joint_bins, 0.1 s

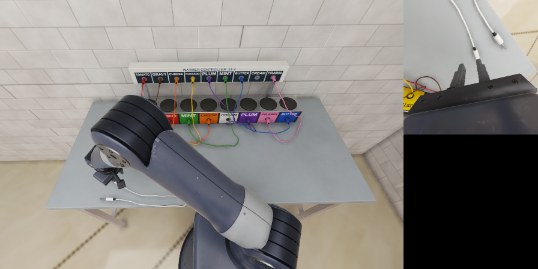R joints -65 57 77 -4 33 10, 305 506 858, 13 19 -97, -85 53 -1, 28. Torso joints 557. Base. Head 0 55. Camera 13 156 1571, 57 0 -82, 0 -100 0

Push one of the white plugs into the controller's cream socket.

126 131 125 128 128 126 65 128 128 128 128 128 128
